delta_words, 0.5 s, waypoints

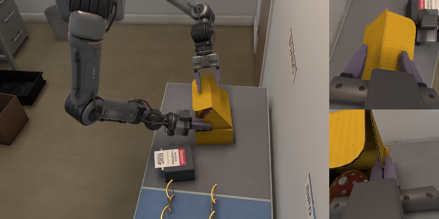R 73 1031 906, 98 21 -3, -3 0 -100, 6. L 88 930 1011, 7 76 -65, -99 13 4, 64. Base. Camera 1142, -6 72 70, 100 9 0

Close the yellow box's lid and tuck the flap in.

R right 1 up 1 near 1 tipaway 0 close 1 L right 2 down 30 tipaway 0 close 14 B500500500
